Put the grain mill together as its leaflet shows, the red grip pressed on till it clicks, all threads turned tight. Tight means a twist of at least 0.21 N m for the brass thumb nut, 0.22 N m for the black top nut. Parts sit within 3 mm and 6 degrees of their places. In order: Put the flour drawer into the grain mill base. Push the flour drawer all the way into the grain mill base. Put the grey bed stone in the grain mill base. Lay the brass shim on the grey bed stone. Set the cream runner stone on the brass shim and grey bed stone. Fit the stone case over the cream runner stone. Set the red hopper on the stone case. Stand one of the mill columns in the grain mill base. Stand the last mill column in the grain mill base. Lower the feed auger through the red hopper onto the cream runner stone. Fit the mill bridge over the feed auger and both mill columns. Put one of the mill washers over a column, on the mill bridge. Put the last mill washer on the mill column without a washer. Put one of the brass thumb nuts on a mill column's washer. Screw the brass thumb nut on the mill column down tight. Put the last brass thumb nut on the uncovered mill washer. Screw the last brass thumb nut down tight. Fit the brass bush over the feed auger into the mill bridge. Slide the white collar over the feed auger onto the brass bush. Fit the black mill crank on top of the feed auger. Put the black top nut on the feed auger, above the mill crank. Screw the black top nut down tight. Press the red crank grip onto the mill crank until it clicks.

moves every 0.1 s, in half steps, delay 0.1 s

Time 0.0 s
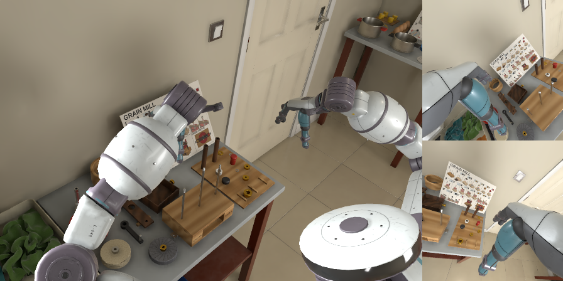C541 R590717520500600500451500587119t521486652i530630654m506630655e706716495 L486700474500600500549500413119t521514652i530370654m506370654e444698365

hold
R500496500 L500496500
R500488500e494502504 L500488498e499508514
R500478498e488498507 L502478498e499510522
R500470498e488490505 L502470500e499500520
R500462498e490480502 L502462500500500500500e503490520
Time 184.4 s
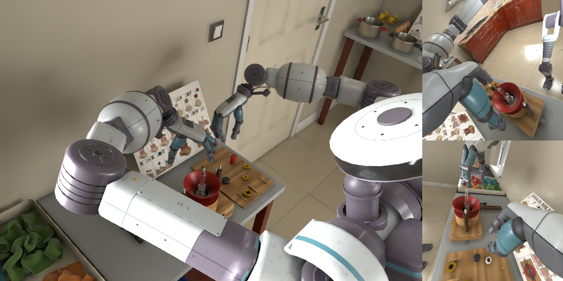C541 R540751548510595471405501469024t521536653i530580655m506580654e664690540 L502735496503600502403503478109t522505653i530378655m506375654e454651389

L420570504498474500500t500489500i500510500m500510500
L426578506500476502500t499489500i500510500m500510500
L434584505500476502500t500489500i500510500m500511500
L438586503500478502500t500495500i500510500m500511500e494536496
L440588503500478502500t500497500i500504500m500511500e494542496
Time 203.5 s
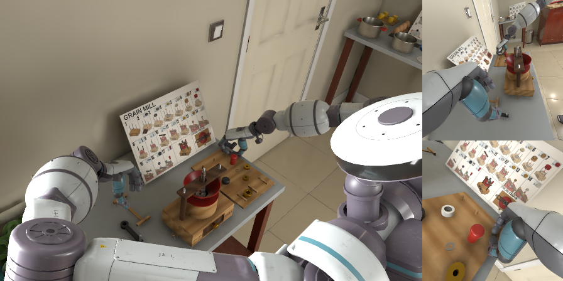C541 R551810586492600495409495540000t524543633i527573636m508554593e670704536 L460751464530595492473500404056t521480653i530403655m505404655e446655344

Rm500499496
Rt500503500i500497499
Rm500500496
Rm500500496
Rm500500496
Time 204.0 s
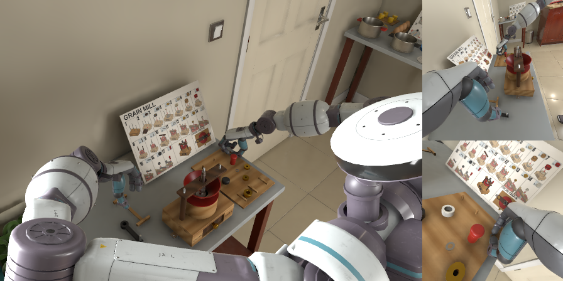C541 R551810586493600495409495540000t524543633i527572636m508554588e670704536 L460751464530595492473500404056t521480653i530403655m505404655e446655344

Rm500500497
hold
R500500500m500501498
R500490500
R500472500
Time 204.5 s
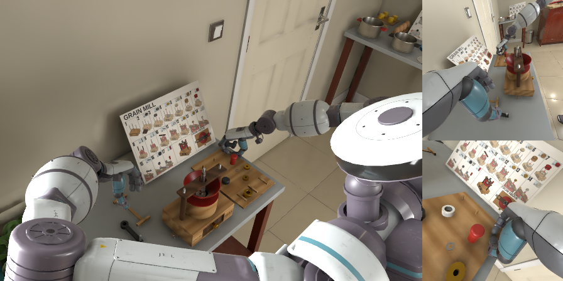C541 R551810586493600495409495540000t524543633i527572636m508554583e670704536 L460751464530595492473500404056t521480653i530403655m505404655e446655344

R498450498t500502499
R496434490i500498499m500500501
R482428467500498500500
R471430441m500500502
R460436422500496500500e512474501
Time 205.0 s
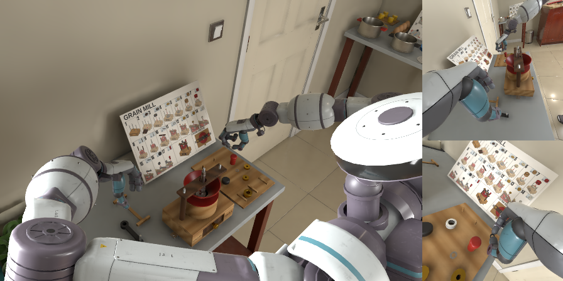C541 R549795581493600496408495540000t524543634i527572636m508555584e675698536 L460751464530595492473500404056t521480653i530403655m505404655e446655344

R458440414500496500500e506478502
R456440412500496500500e500484502
R456440412498494500500
R456442412
R456442412498496500500t501503498i501497499
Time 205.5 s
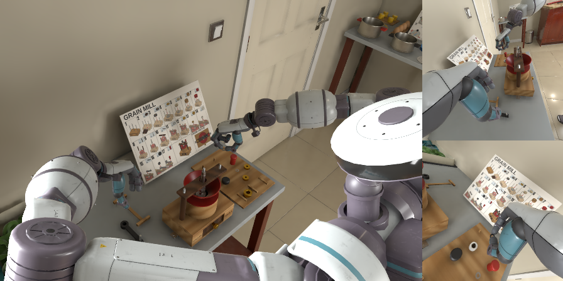C541 R539779559493600496407495536000t524543634i527572636m508555585e676693536 L460751464530595492473500404056t521480653i530403655m505404655e446654344

R454440410500496500500m500500499
R456442410500494500500e475488511
R456442412498494500500t500503499
R456440412
R454440412498496500500
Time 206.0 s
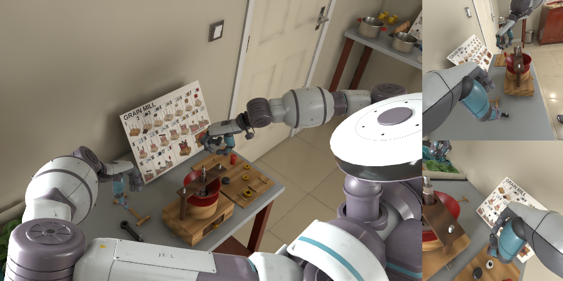C541 R527763535492600495406494532000t524543633i527572636m509555584e671692538 L460751464530595492473500404056t521480653i530403655m505404655e446655344

R456442410500494500500
R456442410e447488515
R456442410500496498500
R454440412498494498500
R454448410498494500500
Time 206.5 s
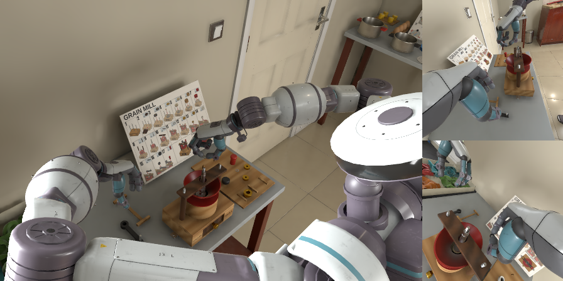C541 R516747511493600495404495529000t524543633i527572636m509555584e658690541 L460751464530595492473500404056t521480653i530403655m505404655e446654344

R454468408500496500500e420498510
R453496404500496500500m500500499e414508506
R458524414500496500500e422520502
R464542428500496500500
R476550451
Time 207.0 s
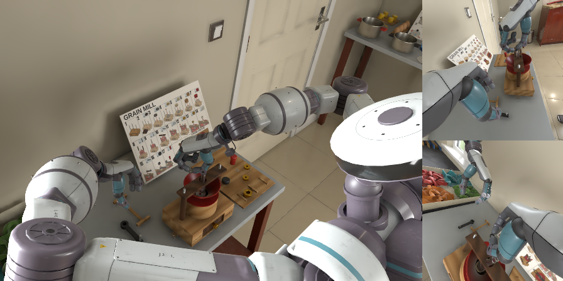C541 R505745488494600495403495525000t524543633i527572636m509555583e637691543 L460751464530595492473500404056t521480653i530403655m505404655e446654344

R486546469498498500500m500500501
R495532484
R498518494m500500502
R500508500
R500504500
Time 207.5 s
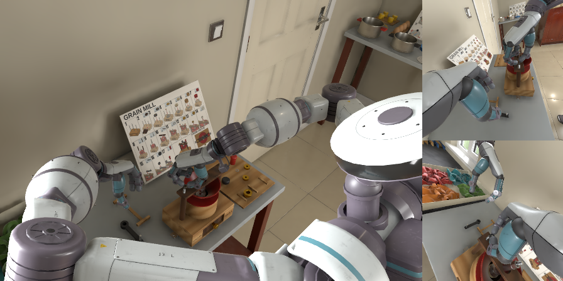C541 R502754481494600494403495524000t524543633i527572636m509555585e630698542 L460751465530595492473500404056t521480653i530403655m505404655e446654344

hold
hold
R500500496
R500500492500500502500
R498500492
hold
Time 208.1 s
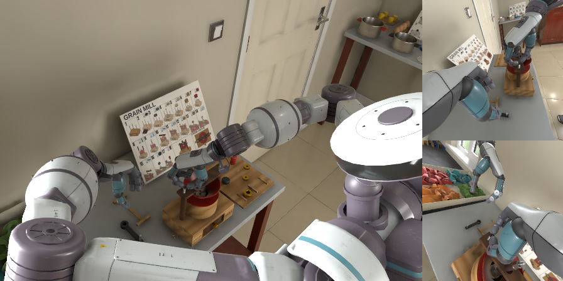C541 R502754480493600494403495524000t524543633i527572636m509555585e629699541 L460751464530595492473500404056t521480653i530403655m505404655e446655344

hold
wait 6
R502502500
R502506500500500498500
R500508500
R498506500
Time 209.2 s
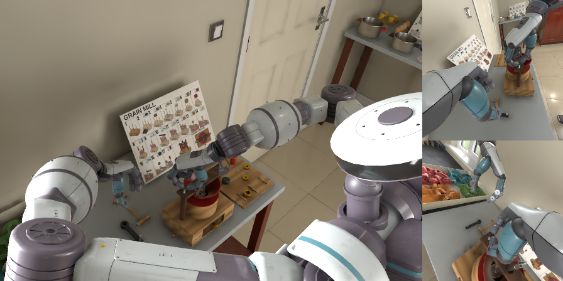C541 R502755480494600494403495524000t524543633i527572636m509555585e629699541 L460751464530595492473500404056t521480653i530403655m505404655e446655344

hold
hold
hold
hold
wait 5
R498500498
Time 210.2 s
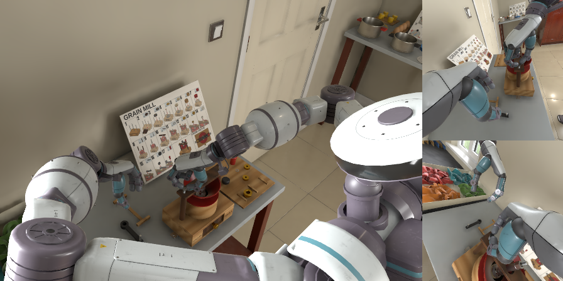C541 R502755480494600494403495524000t524543633i527572636m509555585e629699541 L460751464530595492473500404056t521480653i530403655m505404655e446655344

hold
hold
hold
Rt500501499i500499499
Rt501500500i500499500
Rt500499500i500501500
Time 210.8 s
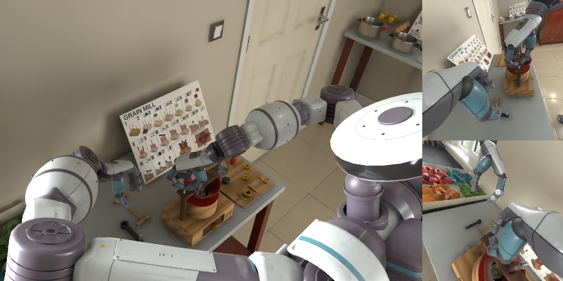C541 R502755480494600494403495524000t524543633i527572636m509555585e629700541 L460751464530595492473500404056t521480653i530403655m505404655e446655344

Rt500499500
Rt500498500i500502500
Rt500496500i499505500m500500503
Rt500493500i499508499m500500505
Rt500494500i499507499m500500506
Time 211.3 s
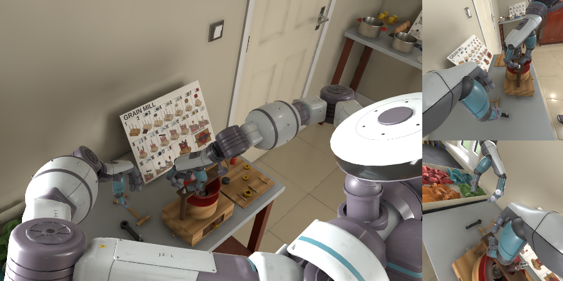C541 R502755480494600494403495524005t524540633i527576636m509555587e628700541 L460751464530595492473500404056t521480653i530403655m505404655e446655344

hold
hold
Rm500500501
Rm500500501
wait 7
R506474508498504500500
R515448519498512500500e516468507
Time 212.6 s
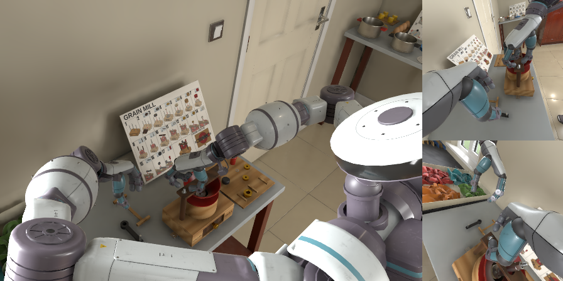C541 R502755480494600494403495524013t524535633i526581635m508554593e628700541 L460751464530595492473500404056t521480653i530403655m505404655e446655344

R530440539500524500500e530464507
R543452552500534500500e542472506
R549460560500538500500e548476504
R547468556500536500500
R528478537502524500500
